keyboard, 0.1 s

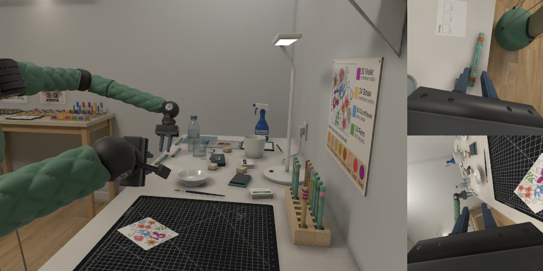R -143 252 782, 16 34 93, -6 94 -34, 28. L -188 412 1500, -11 87 -49, -98 0 22, 27. Base. Camera 457, 0 22 97, 100 0 0

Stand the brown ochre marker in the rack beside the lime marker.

L> f2 s1
